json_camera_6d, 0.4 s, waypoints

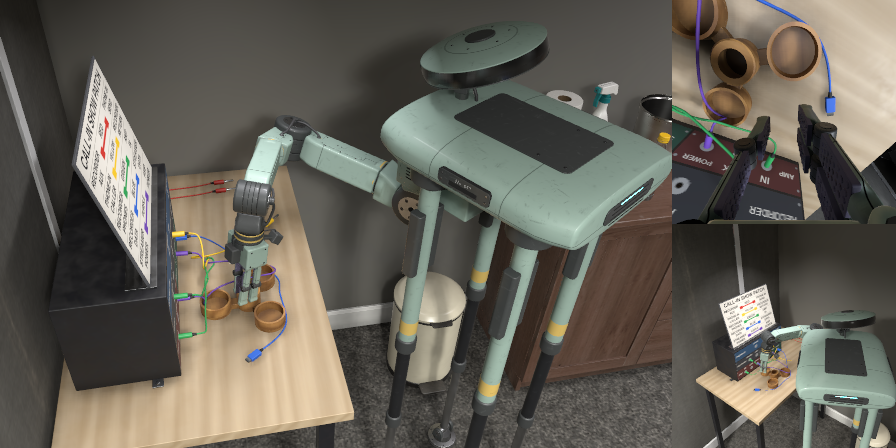R -208 149 1454, -15 82 55, 61 51 -60, 29. Base. Camera 1154, 3 -78 -62
{"arm": {"position": [-0.208, 0.149, 1.454], "rotation": [0.779, -0.240, 0.580, 0.608, 0.515, -0.604], "gripper": 0.029}, "base": [0.000, 0.000, 0.000]}

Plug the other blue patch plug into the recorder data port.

{"arm": {"position": [-0.170, 0.214, 1.417], "rotation": [0.666, -0.315, 0.676, 0.734, 0.442, -0.516], "gripper": 0.029}, "base": [0.000, 0.000, 0.000]}
